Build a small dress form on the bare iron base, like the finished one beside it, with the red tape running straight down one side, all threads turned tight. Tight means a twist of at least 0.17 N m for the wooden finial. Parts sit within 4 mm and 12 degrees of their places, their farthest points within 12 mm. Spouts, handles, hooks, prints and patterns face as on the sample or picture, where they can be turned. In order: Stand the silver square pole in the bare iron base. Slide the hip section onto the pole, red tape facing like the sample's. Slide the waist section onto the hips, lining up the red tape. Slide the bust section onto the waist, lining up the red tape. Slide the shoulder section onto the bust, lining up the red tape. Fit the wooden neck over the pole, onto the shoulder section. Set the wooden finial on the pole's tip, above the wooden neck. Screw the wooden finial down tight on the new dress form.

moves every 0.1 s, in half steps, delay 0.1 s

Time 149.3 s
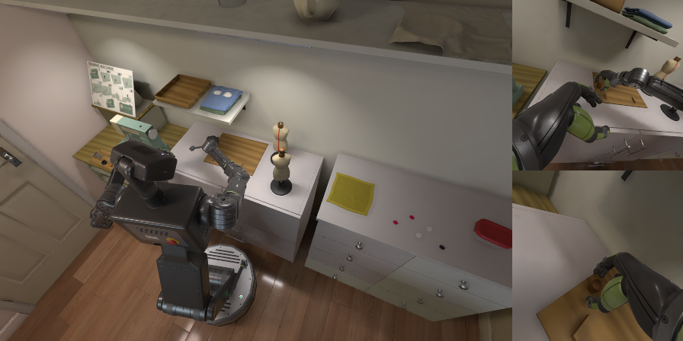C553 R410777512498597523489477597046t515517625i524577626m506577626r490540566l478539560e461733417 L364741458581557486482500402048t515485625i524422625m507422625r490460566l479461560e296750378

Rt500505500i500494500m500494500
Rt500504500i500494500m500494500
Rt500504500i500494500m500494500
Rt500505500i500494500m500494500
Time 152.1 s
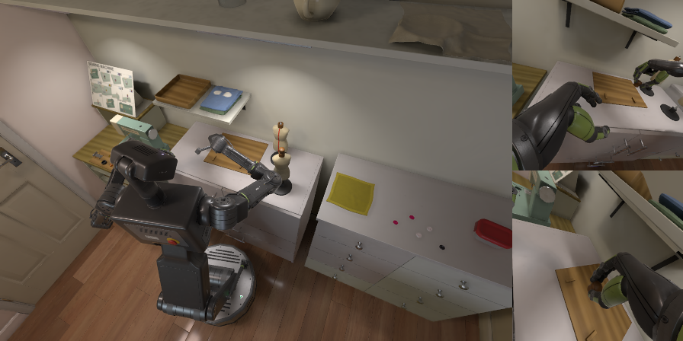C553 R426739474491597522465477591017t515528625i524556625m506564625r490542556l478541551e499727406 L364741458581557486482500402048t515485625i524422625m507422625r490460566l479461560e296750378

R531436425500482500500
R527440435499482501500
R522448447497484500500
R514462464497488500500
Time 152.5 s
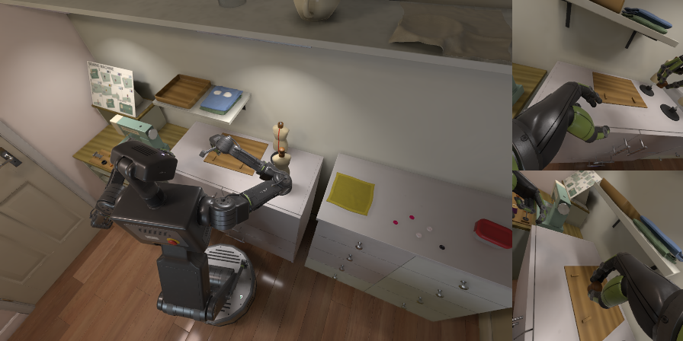C553 R432725458489597520452477585017t515528625i524556625m506564625r490542556l478541551e511720399 L364741458581557486482500402048t515485625i524422625m507422625r490460566l479461560e296750378

R506482484
hold
hold
hold
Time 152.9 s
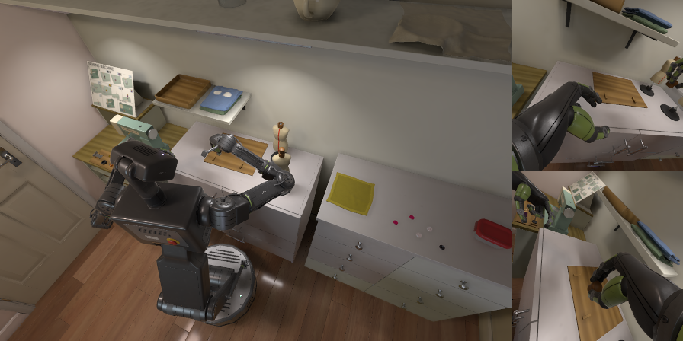C553 R433723456488597519450478584017t515528625i524556625m506564625r490542556l478541551e512718399 L364741458581557486482500402048t515485625i524422625m507422625r490460566l479461560e296750378

hold
B500497500
B500487500
B500473500
R513498495501500501500 B500460501
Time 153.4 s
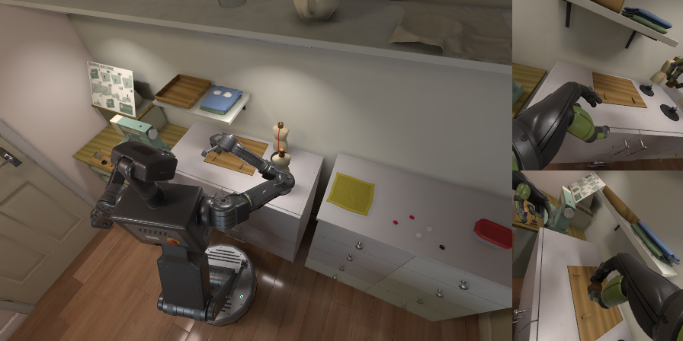C553 R434723456489598519450478584017t515528625i524556625m506564625r490542556l478541551e514718399 L365741458581557486482500402048t515485625i524422625m507422625r490460566l479461560e298750378

B500450501
B501444501
Rt501522493i498492497m500488495r500501500l500501500 B501442501
B500444501
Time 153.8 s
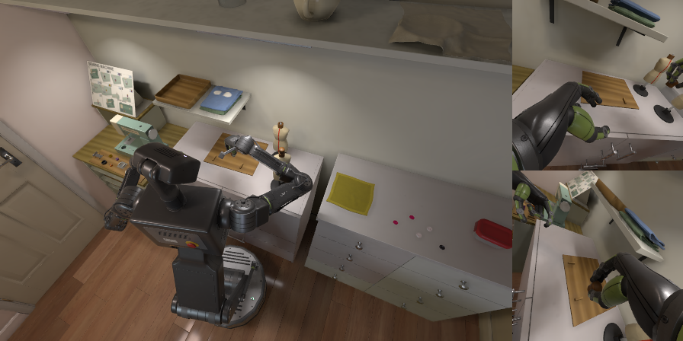C553 R459723452488597519450477583017t515528625i524556625m506564625r490542556l478541551e540718394 L389741454581558486483500402048t515485625i524422625m507422625r490460566l479461560e324750373

B500451500
B500461500
B500473500
B500487500
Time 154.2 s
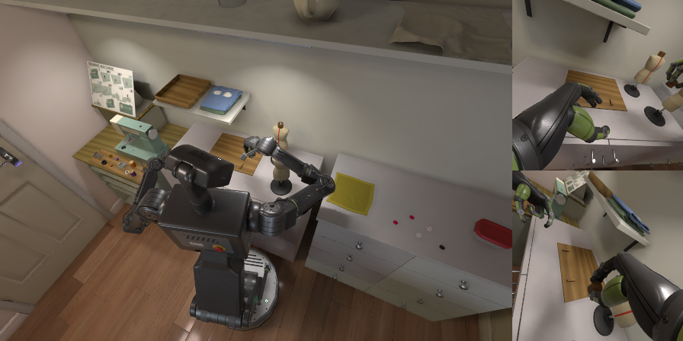C553 R477723449487597519450477583017t515528624i523556625m506564625r490543556l478542551e555718392 L408741451580558486483500402048t515485625i524422625m507422625r490460566l479461560e338750370

hold
hold
R506484514499496499500 B500500500
R531468528497492500500
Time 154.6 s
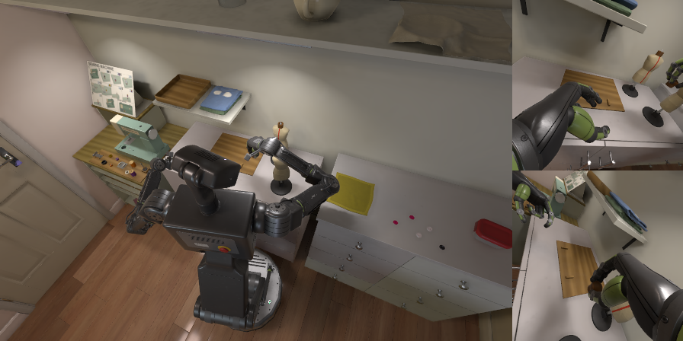C553 R478722449488598519449478583017t515528624i523556625m506564625r490543556l478542551e558718392 L409741451581557486483500401048t515485625i524422625m507422625r490460566l479461560e342750370

R547454540497488500500
R552446550496484499500
R548440560496482499500
R547440564496482499500
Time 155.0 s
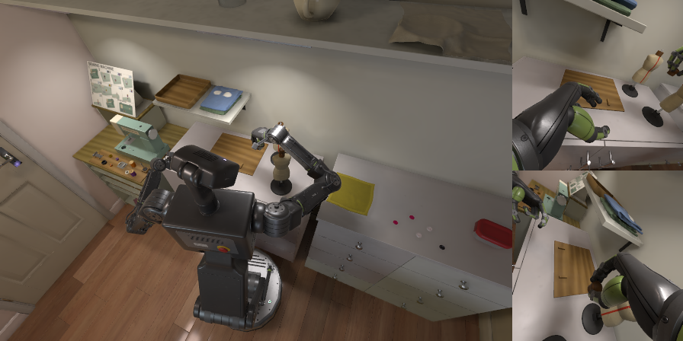C553 R487714457487598515442480579017t515528624i523556625m506564625r490543556l478542551e559712393 L410741450581557486483500402048t515485625i524422625m507422625r490460566l479461560e342750370

R550446564497482497500
R554452568499482499500
R558462570501482501500
R563470571504482501500
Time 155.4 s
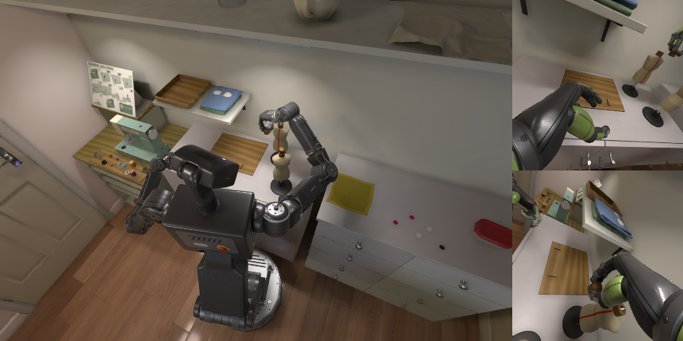C553 R497703472486598511432483571017t515528624i523556625m506564625r490543556l478542551e555704400 L410741450581557486483500402048t515485625i524422625m507422625r490460566l479461560e342750370

R561482570506482500500
R557494565507482501500
R546506553507484501500
R537510539504486501500
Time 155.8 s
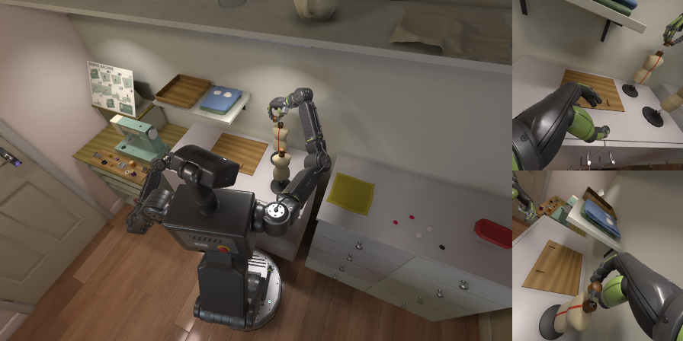C553 R509699487483598511423480560017t515528624i523556625m506564625r490543556l478542551e548696407 L410741450581557486483500402048t515485625i524422625m507422625r490460566l479461560e342750370

R522508520503492500500
Ri499493497m499487494
hold
hold
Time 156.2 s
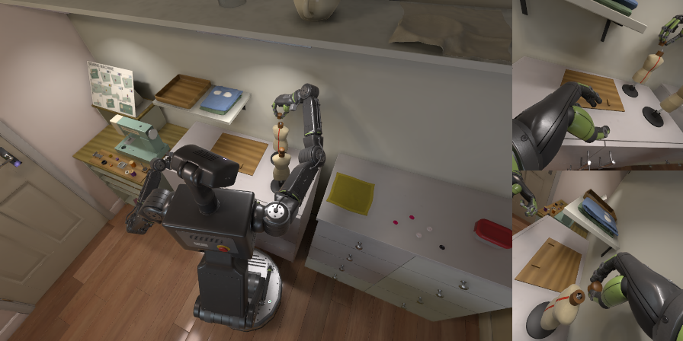C553 R514700493482598512419478554017t515528624i524556625m506564625r490543556l478542551e543692410 L410741450581557486483500402048t515485625i524422625m507422625r490460566l479461560e342750370

Rt501519494i499495498m500489495
Rt501515495i499497499m500490496
R502498491
R505500480i499496499
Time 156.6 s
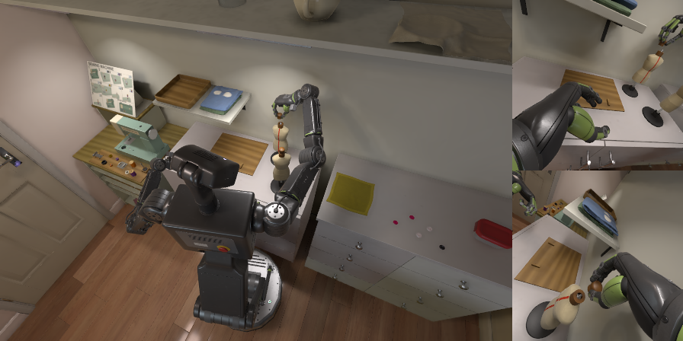C553 R514701493482598513419478554017t515528624i524556625m506564625r490543556l478542551e543692410 L410741450581557486483500402048t515485625i524422625m507422625r490460566l479461560e342750370

R507502471t501516496
R509502470
R505502477
R501500487
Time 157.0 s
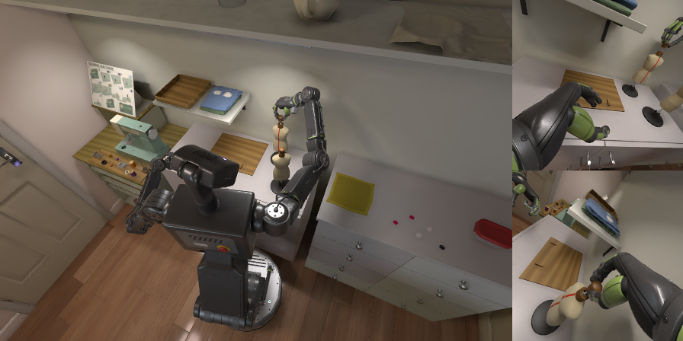C553 R515701489482598513419478554017t515528624i524557625m506564625r490543556l478542551e548696407 L410741450581557486483500402048t515485625i524422625m507422625r490460566l479461560e342750370

hold
hold
hold
R500500497
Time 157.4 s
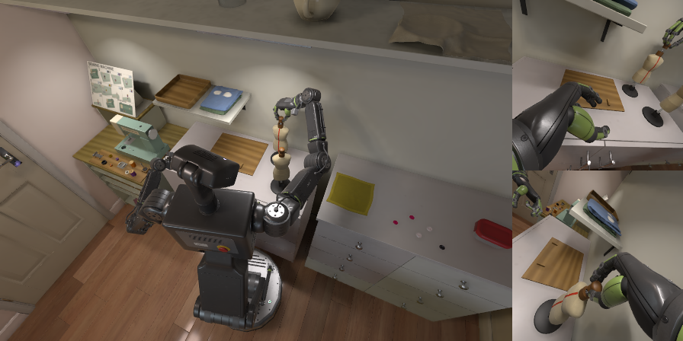C553 R515701487482598513419478554017t515528624i524557625m506564625r490543556l478542551e549697406 L410741450581557486483500402048t515485625i524422625m507422625r490460566l479461560e342750370

R500504497
R500508497
R503510497
R503510497
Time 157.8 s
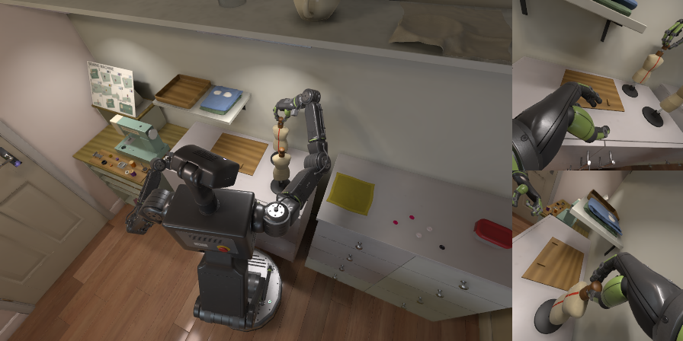C553 R515703487482598513419478554017t515528624i524557625m506564625r490543556l478542551e549698406 L410741450581557486483500402048t515485625i524422625m507422625r490460566l479461560e342750370

R500508497
R500508497
R500508497
R500506497
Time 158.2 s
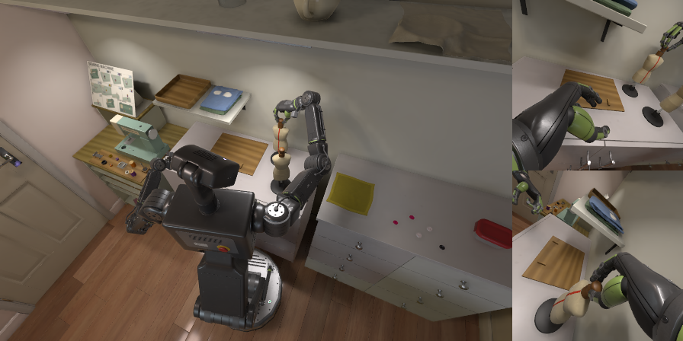C553 R515705487482598513419478554017t515528624i524557625m506564625r490543556l478542551e549699406 L410741450581557486483500402048t515485625i524422625m507422625r490460566l479461560e342750370

R500498497t501518495i498494498m499488495
Rt501520494
hold
hold
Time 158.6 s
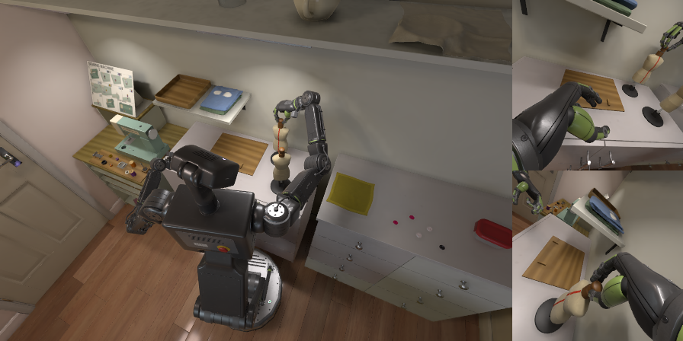C553 R515705487482598513419478554017t515529624i524557625m505564625r490543556l478542551e549699406 L410741450581557486483500402048t515485625i524422625m507422625r490460566l479461560e342750370

Ri499493498
hold
Rt501517495i499494498
R501498499500498500500t500508498i499498499m500495498
R501498499497496497500t500499500i500501500m500501500
R501498501494490492500t500498500i500503500m500503500
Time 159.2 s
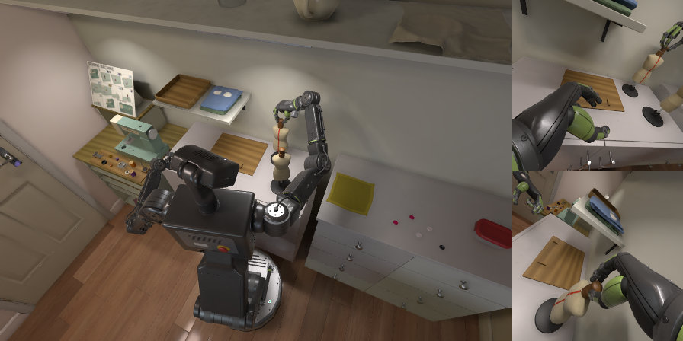C553 R515705487482598512419478554017t515528624i524557626m505564625r490543556l478542551e549699406 L410741450581557486483500402048t515485625i524422625m507422625r490460566l479461560e342750370

R502498504491484483500t500496500i500504500m500504500
R500498503488480478500t500494500i501513500m500507500r500498502l500499501
R500496503488480475500t500496500i500511500m501504500r500499504l501498505
R500494500491486483500t500499500m501501500l500499503
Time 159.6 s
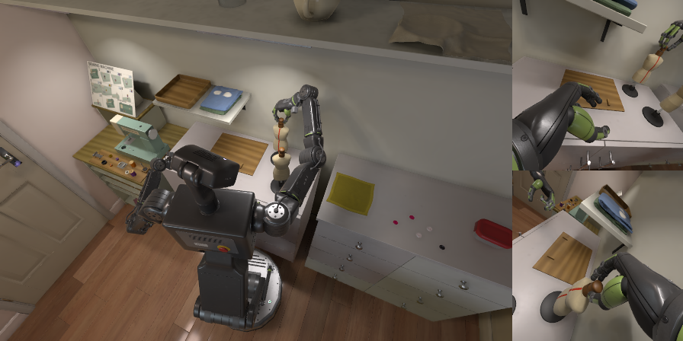C553 R516705488494600503411494544031t515523625i524566626m505571625r490541557l478541552e539688412 L410741450581557486483500402048t515485625i524422625m507422625r490460566l479461560e342750370

Rt500501500r500499506l501499505
Rl501499504
Rr500499505
Rr500500502
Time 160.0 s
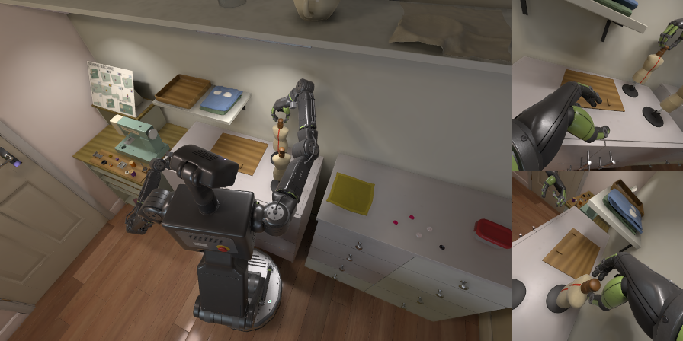C553 R516705488499600500409499541033t515523625i524570626m506570625r490540564l479540558e537685413 L410741450581557486483500402048t515485625i524422625m507422625r490460566l479461560e342750370

Rr500500502l500500501
Rr500500501
hold
hold
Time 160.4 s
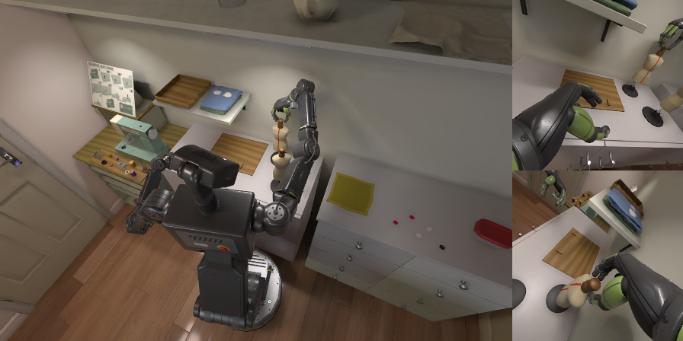C553 R516705489499600500409499541033t515523625i524570626m506570625r490540566l478539559e537685413 L410741450581557486483500402048t515485625i524422625m507422625r490460566l479461560e342750370

R498500493501504499500t500503500i500497500m500498500
R498500490501512499500t500506500i500494500m500495500
R501498493500534500500m500495500
R501498496500560500500t500505500i500494500m500495500
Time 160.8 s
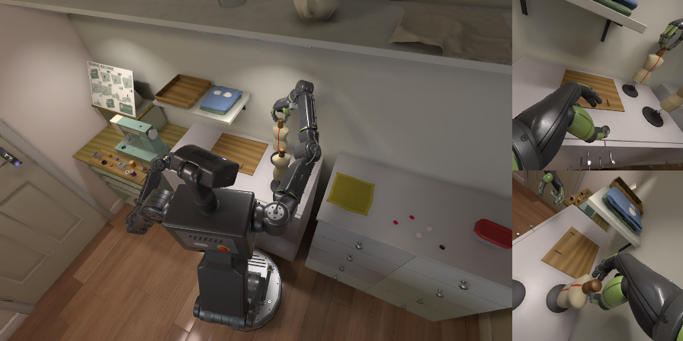C553 R516705488500600500410500544027t515526625i524568626m506568625r490540566l478539559e539687412 L410741450581557486483500402048t515485625i524422625m507422625r490460566l479461560e342750370

R501498496500584500500t500501500i500499500m500499500
R501498496500600500500t501507498i499497499m500496498r500500499
R500500497501608501500t502514496i499494498m500493497r500500497l501500497
R497498497501610501500t502519494i499492497m500491496e510498493
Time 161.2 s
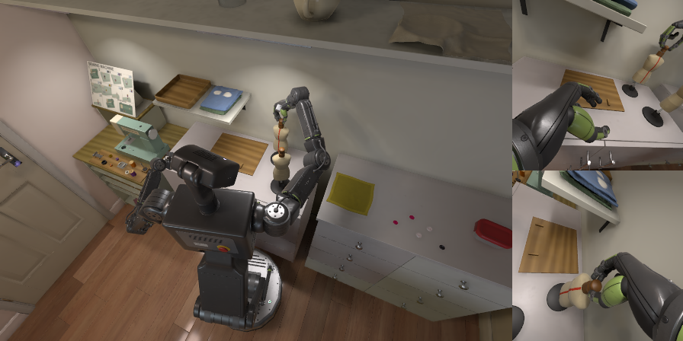C553 R516705488500600500449500586022t515528625i524563625m506566626r490540566l478539559e549695406 L410741450581557486483500402048t515485625i524422625m507422625r490460566l479461560e342750370

R497498497500610500500t502517495r500500497
R500496497500610500500t501517495i499492498m499490497r500500497l501500498
R500496500500610500500l501501498
R501496499500602500500r500500497l500500498
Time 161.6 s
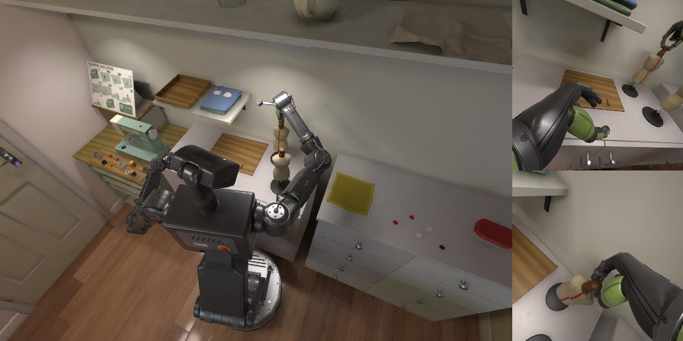C553 R516705487499600500537500593019t515530624i524562625m506566625r490540562l479540556e544692409 L410741450581557486483500402048t515485625i524422625m507422625r490460566l479461560e342750370

R500496497501564499500t502518494m500490496l500500498
R498496496501524499500r500501497l500500498
R503496494t502515496i499494498m500491497l500501498
Rt501512497i499496498m500493497r500501498l500501498
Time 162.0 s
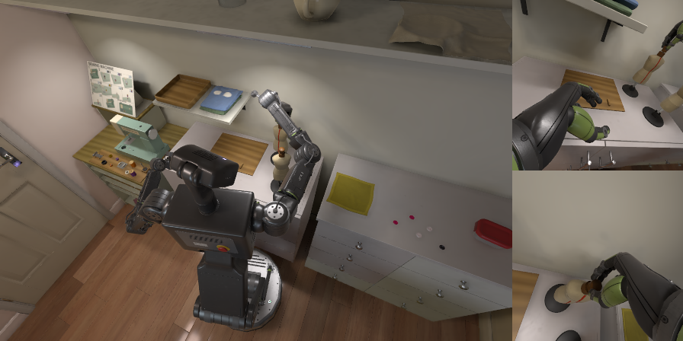C553 R516705488500600501569499572019t515530624i524562625m506566625r490540559l479540553e539691413 L410741451581557486483500402048t515485625i524422625m507422625r490460566l479461560e342750370

Rr500501498
Rl500501499
Rt501512497 Lt500501500i500499500m500499500
R500496497500496500500t500506499i500498500m500496499 L516494504499498504500t500509500i500491500m500491500
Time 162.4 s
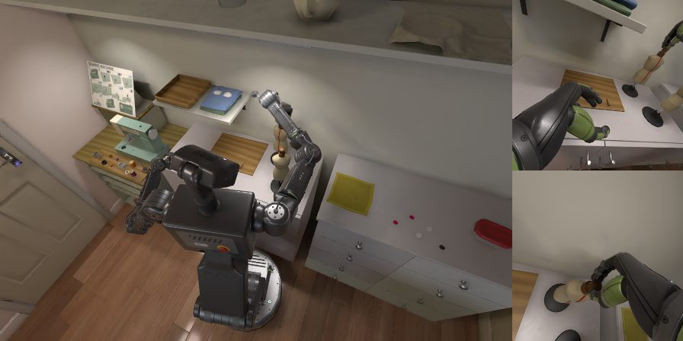C553 R516705488500600501569500572019t515530624i524562625m507566625r490541556l478541551e539691412 L410741450581557486483500402048t515485625i524422625m507422625r490460566l479461560e342750370

R500496497500488500500t500499500i500501500m500501500r500500501l500499500 L540486512498494511500
R503498497499474501500t500498500i500502500m500502500 L566478523495490520500
R504498498499458501500t500496500i500504500m500504500e529504483 L585474532494488524500e532486613
R504498498500448500500 L596472537493486529500e560486633
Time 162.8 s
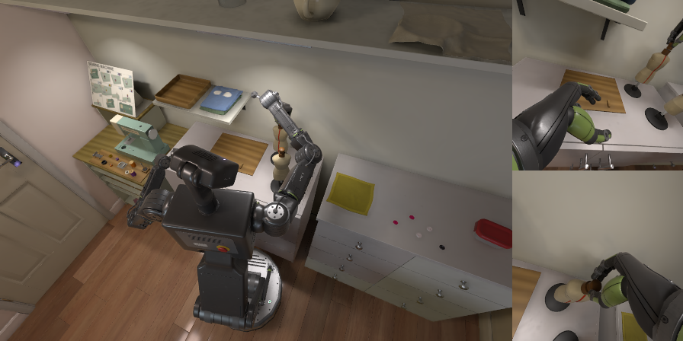C553 R515705487500600500562500579023t515528625i524564625m507567626r490541557l478541551e540691412 L417739453577563487487497401065t515493625i524414625m507413625r490460566l479461560e342748379

R503498497501444501500i500503500m500501500r500499501l501500501 L602470539491486527500e584482639
R503498497501444501500i500502500r500498503l501499503 L602474539493486526500e600478627
R503498497500446500500i500502500r500499506 L601480541494484522500
R501498496500446500500l500499506 L598494541495486514500
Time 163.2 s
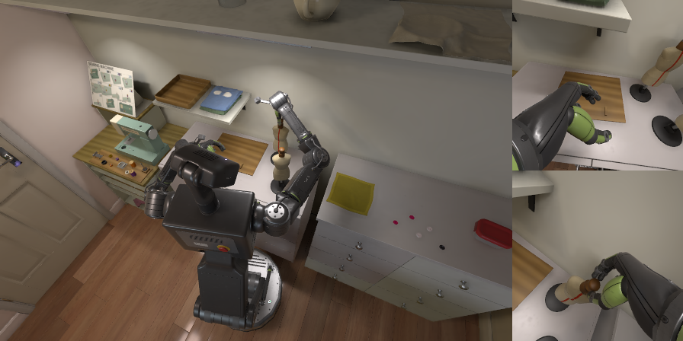C553 R516705488500600500526500597029t515525625i524567625m507570626r491540558l479540552e547693407 L438735463564576490498488401066t515494625i524413625m507413625r490460566l479461560e359744407

R500498494499444501500 L597510540499488507500
R498498496499446501500r500500502 L594526537504490501500
R500498497501446501500r500500502l500500502 L589540533508492494500
R500498497501444501500 L583556530511494491500
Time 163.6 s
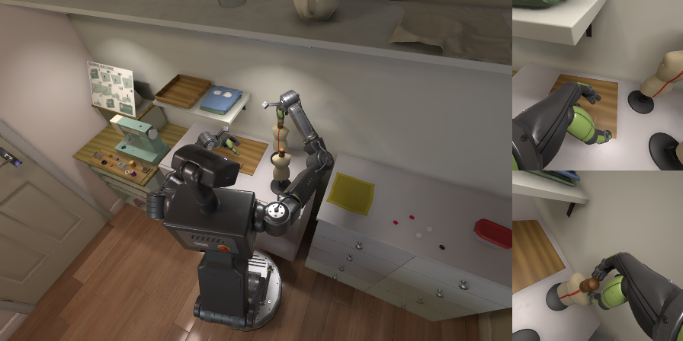C553 R516705488499600500485500599029t515525625i524569625m507570626r490540564l478539558e550694405 L459737472559580494508487401066t515494625i524413625m507413625r490460566l479461560e379742419

R497496497500444500500r500500502 L579566526515496489500
R497496497500446500500 L577570522516498488500e536526479
R497496497500446500500 L576572521516500488500e525514488
R497498497500444500500 L574572519518502486500e531514487
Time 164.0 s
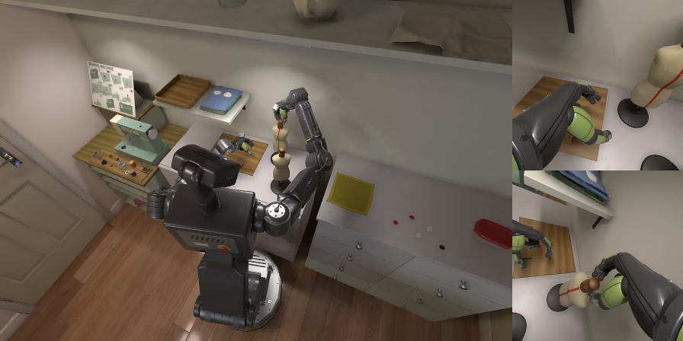C553 R517705488499600500447500585029t515525625i524569625m507570626r490540566l478539559e549694406 L477750479564577503511495401066t515494625i524413625m507413625r490460566l479461560e390747416

R497498497501444499500 L570570518516502485500
R499496499501446499500 L561564513514500488500
R500496497500446500500 L550552511511500491500
R498496496500458500500 L530534506508500494500
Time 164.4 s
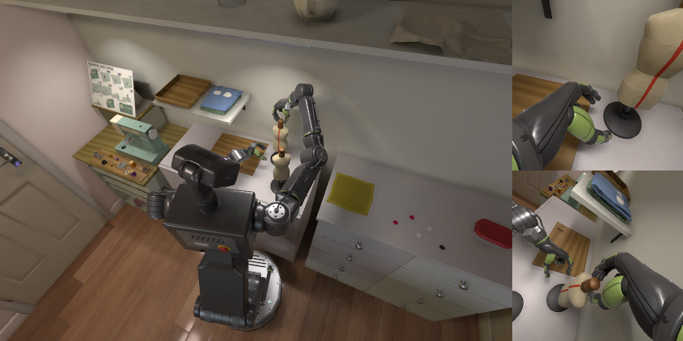C553 R517705488499600500418499557029t515525625i524569625m507570626r490540566l478539559e543690410 L493764484570571511510506401066t515494625i524413625m507413625r490460566l479461560e398751413

L510516501504500496500
hold
hold
hold
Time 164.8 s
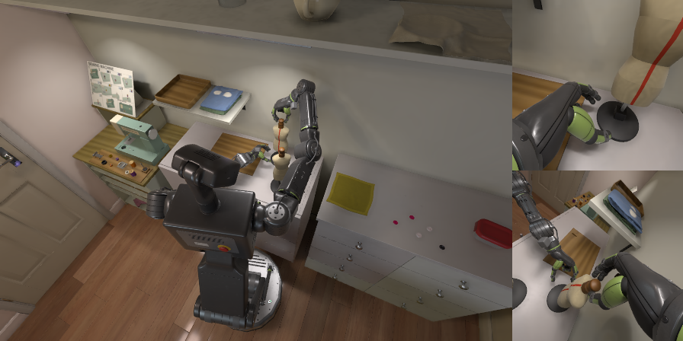C553 R517705488499600500409499540029t515525625i524569625m507570626r490540566l478539559e538686413 L498769485572568513509509401066t515494625i524413625m507413625r490460566l479461560e402752411

hold
hold
R494498497 L494498500
R493498496
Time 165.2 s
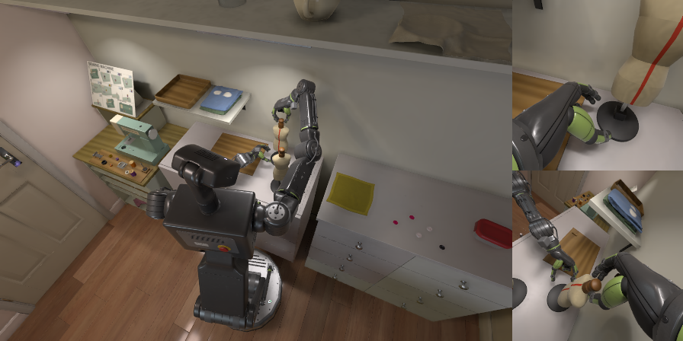C553 R517705488499600500409499541029t515525625i524569625m507570626r490540566l478539559e538686413 L498769485572568513510509401066t515494625i524413625m507413625r490460566l479461560e402752411

hold
hold
Rt500502500m500498500
R498498496500504500500t500506500i500496501m500494500
R497500494500512500500
